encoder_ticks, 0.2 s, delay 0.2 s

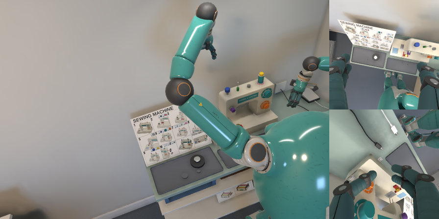R joints 60 88 -43 128 102 -77 -88, 359 -250 216, 3 25 -97, -79 59 13, 28, tips 0 -23 146, 12 22 146, -12 22 146. L joints 150 70 -91 83 -62 110 -36, 424 230 600, 27 6 -96, 14 -99 -2, 126, tips 0 75 145, 12 -74 147, -12 -74 147. Torso joints 474. Base. Camera -406 562 1136, 75 -12 -65, -30 -94 -17
2733,3048,1556,3499,3210,1169,1049,28,0,-23,146,12,22,146,-12,22,146,3749,2841,1013,2991,1344,3296,1635,126,0,75,145,12,-74,147,-12,-74,147,474,0,0,2048

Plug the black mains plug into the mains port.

2601,2998,1484,3474,3065,1310,645,29,0,-24,146,12,23,147,-12,23,147,3750,2841,1013,2991,1344,3297,1635,126,0,75,145,12,-74,147,-12,-74,147,474,0,0,2048
